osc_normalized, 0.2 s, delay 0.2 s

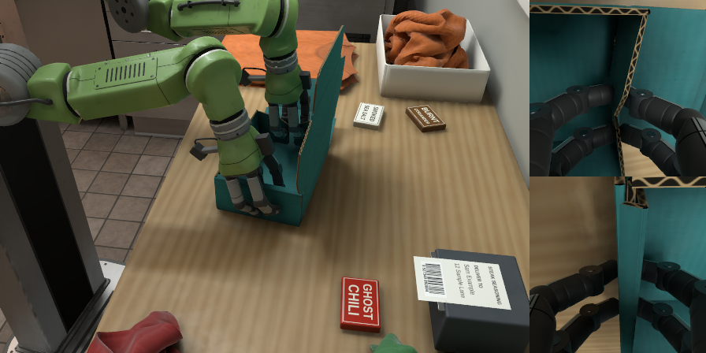R 527 -111 32, 35 -3 -94, 2 100 -3, 7, tips 19 -4 144, 18 18 143, -18 18 144, -18 -5 144. L 519 114 43, 14 14 -98, 1 99 14, 0, tips 18 4 146, 18 -9 141, -18 -7 139, -18 7 140. Base. Camera 709 -728 613, -22 75 -63, 96 28 0

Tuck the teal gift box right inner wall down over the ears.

[-0.002, -0.002, 0.013, 0.000, 0.000, 0.000, 0.57, 0.000, -0.100, 0.011, 0.000, 0.067, 0.008, 0.000, 0.066, 0.008, 0.000, -0.098, 0.015, 0.000, 0.000, 0.000, 0.000, 0.000, 0.000, 1.00, 0.000, 0.000, 0.000, 0.000, 0.000, 0.000, 0.000, 0.000, 0.000, 0.000, 0.000, 0.000, 0.000, 0.000, 0.000]
